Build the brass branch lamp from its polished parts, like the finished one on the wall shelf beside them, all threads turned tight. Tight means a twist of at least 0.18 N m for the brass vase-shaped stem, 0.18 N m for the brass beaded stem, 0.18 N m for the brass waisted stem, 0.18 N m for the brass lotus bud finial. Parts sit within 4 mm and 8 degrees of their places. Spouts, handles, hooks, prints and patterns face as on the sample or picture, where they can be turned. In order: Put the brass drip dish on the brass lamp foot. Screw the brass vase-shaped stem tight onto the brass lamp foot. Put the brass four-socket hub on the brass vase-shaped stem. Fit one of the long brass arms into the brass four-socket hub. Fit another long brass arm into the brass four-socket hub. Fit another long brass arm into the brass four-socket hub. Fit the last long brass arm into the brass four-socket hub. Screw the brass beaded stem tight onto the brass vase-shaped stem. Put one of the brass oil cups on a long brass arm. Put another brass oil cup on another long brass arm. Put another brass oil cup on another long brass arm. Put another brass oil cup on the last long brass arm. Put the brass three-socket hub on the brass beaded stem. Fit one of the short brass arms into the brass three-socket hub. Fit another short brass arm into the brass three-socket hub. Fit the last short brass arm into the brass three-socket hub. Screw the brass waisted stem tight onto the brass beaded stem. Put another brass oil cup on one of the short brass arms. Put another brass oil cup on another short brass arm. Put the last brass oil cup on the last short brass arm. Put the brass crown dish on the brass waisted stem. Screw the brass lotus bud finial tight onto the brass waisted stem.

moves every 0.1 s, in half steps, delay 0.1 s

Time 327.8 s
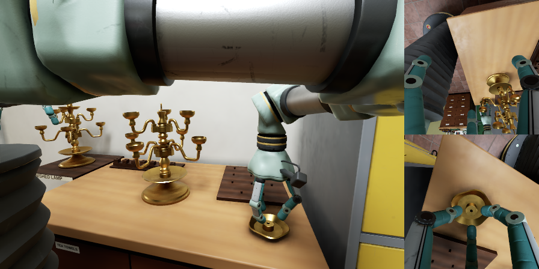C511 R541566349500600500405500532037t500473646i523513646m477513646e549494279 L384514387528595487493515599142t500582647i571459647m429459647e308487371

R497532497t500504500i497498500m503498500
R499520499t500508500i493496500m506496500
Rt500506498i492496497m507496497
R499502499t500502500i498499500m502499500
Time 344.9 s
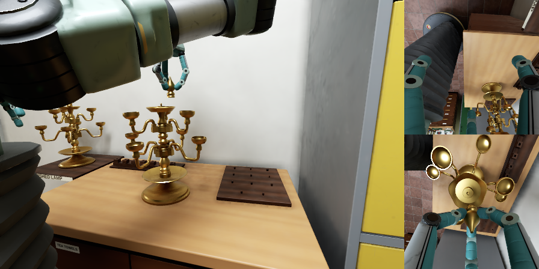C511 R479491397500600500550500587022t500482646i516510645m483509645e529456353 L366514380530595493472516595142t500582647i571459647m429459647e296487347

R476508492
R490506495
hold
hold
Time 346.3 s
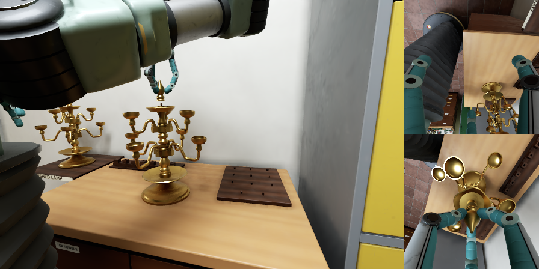C511 R473494396500600500534500594022t500482646i516510645m483509645e527456356 L366514380530595493472515595142t500582647i571459647m429459647e296487347

R497510497
R497506497500504500500
R499504496500516500500i479486487m522488487
R499500496500536500500
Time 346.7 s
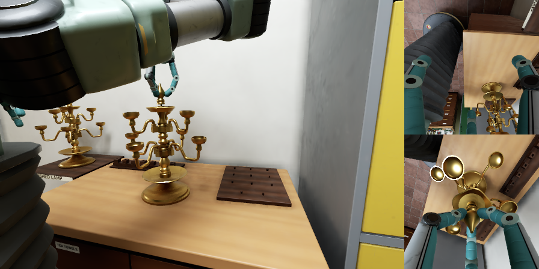C511 R473496396500600500534500594022t500482646i516510645m483509645e527458356 L366514380530595493472515595142t500582647i571459647m429459647e296487347

R499496496500568500500
R497496497501600499500
R497496497501628499500
R497496497501646499500
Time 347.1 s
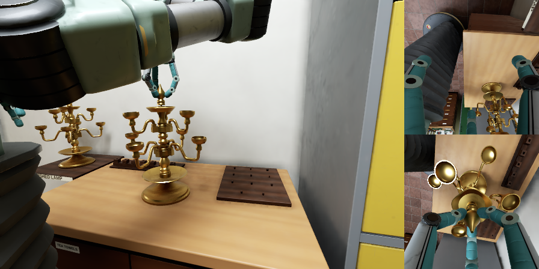C511 R473496396500600500558500581022t500482646i517509646m484510645e528459356 L366514380530595493472515595142t500582647i571459647m429459647e296487347

R499496496500656500500
R499496496500660500500e495510510
R499496496500662500500t500517492i478488487m520487488
R497496497500662500500
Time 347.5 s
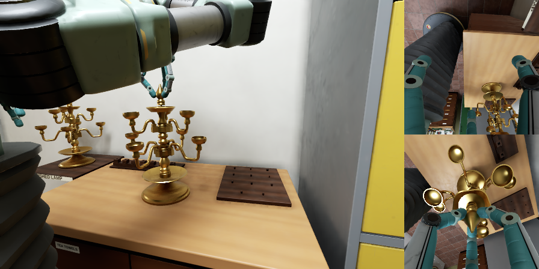C511 R473496396500600500598500519022t500482646i517509646m484510645e528461357 L366514380530595493472515595142t500582647i571459647m429459647e296487347

R499496496500664500500
R497496494500664500500
R497496494499662499500t500516492i479489487m519487488
R497496494499662499500
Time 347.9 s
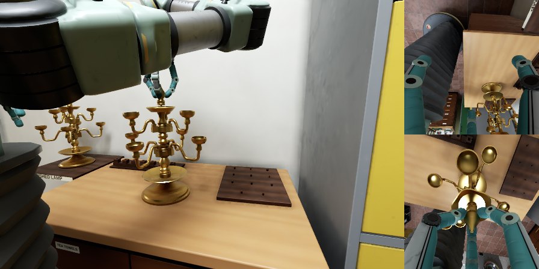C511 R473496396500600500580500440022t500482646i517509646m484510645e527463358 L366514380530595493472516595142t500582647i571459647m429459647e296487347

R497496494499662499500i479490488m518488489
R497496494499662499500
R497496494500662500500e494510511
R497496494500662500500e495502507
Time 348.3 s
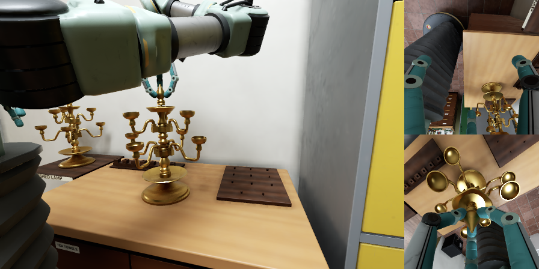C511 R473496396500600500510500400022t500482646i517509646m484510645e527465360 L366514380530595493472516595142t500582647i571459647m429459647e296487347

R497496494499662499500
R496496496499662499500e495502507
R496496496499662499500e495502507
R496496496500662500500e496500504
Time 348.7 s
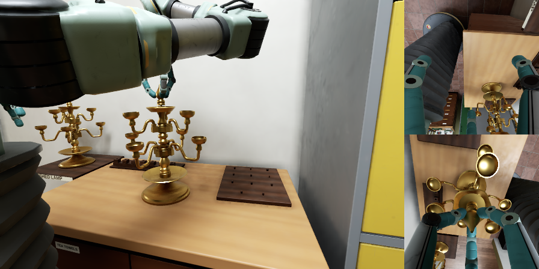C511 R474497396500600500433500426022t500481646i517509646m483509645e527466360 L366513380530595493472515595142t500582647i571459647m429459647e296487347

R496496496500662500500e497498503
R496496496500662500500
R496496496500662500500e497498503
R496496496500662500500
